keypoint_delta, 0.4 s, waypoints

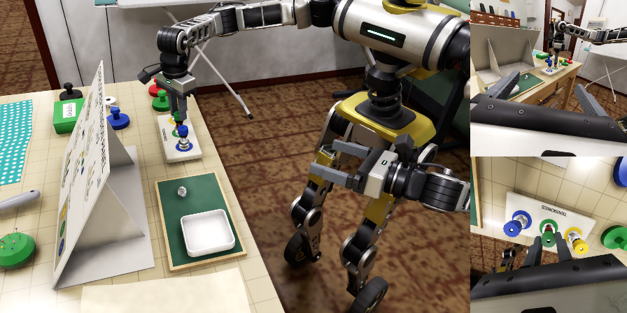R -146 569 896, 0 100 0, -73 0 69, 26. L 197 475 596, -83 7 55, 56 14 82, 110. Base. Camera 656, 1 63 78, 100 -2 0

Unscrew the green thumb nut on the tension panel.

R500500500505500537495500463 L500500500 B500500500
